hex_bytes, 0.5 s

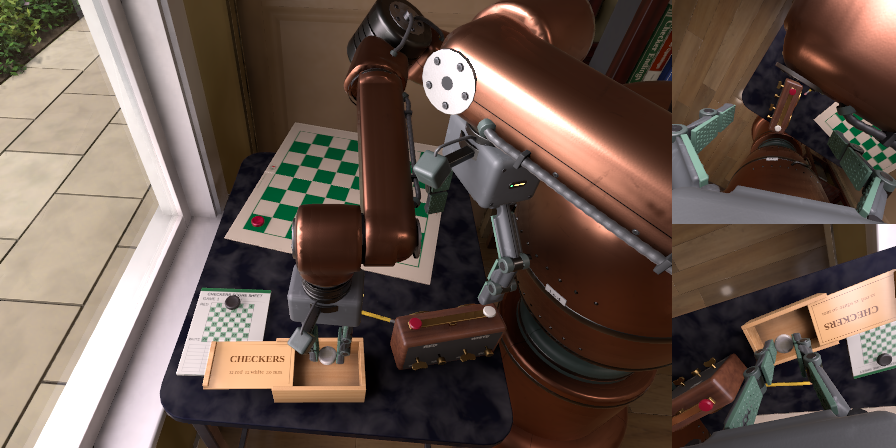R -7 634 326, 0 100 0, -100 0 10, 29. L 159 418 350, 0 100 0, -27 0 96, 138. Camera 729, 1 73 69, 100 -1 0

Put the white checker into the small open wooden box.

809807AA2800800800D8F800801800800800800000
